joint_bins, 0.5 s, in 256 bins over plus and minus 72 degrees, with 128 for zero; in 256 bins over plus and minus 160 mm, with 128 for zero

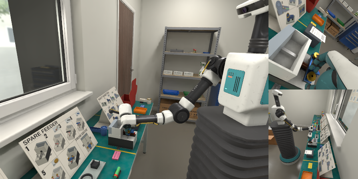R joints 30 1 59 -32 -106 114, 471 -347 875, 1 0 -100, -49 -87 0, 34, tips 15 22 125, 24 71 125, 7 71 125, -9 40 66, -21 39 60. Torso joints 450. Base. Camera 619 530 1424, -19 -94 -27, -98 19 4

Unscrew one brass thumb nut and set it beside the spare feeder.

128 128 128 128 128 129 90 128 128 128 128 128 128 128 128 128 128 128 128 128 128 128 128 128 128 128
